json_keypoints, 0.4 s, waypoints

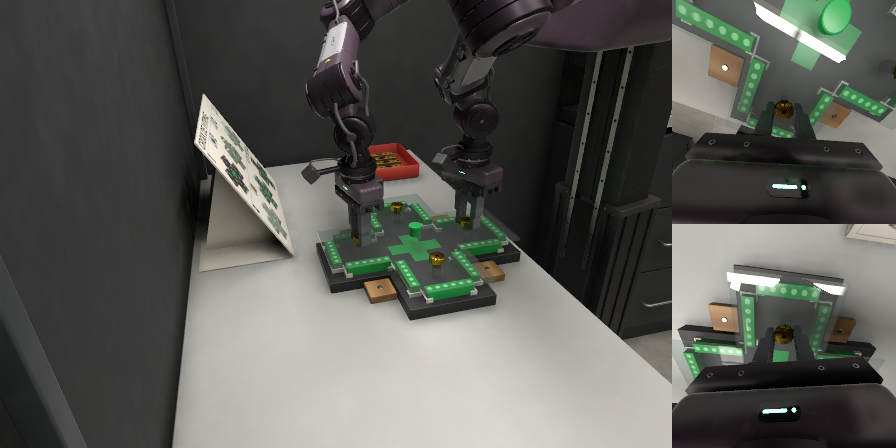R 415 -96 66, -1 0 -100, 1 -100 0, 26. L 198 -54 66, 0 1 -100, 15 -99 -1, 26. Base. Camera 747 624 511, -32 -82 -46, -92 39 -6
{"right": {"points": [415.9, -96.7, 186.2, 414.6, -73.1, 66.3, 414.9, -119.6, 66.2]}, "left": {"points": [198.3, -54.8, 186.1, 201.7, -76.9, 66.0, 194.7, -31.2, 66.3]}, "base": [0.0, 0.0, 0.000]}

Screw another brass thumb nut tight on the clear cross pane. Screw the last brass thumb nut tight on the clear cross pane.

{"right": {"points": [415.7, -96.1, 186.3, 412.2, -86.1, 66.3, 417.1, -106.0, 66.2]}, "left": {"points": [199.0, -54.6, 186.0, 202.4, -63.4, 65.9, 194.7, -44.4, 66.1]}, "base": [-0.4, 0.1, 0.000]}
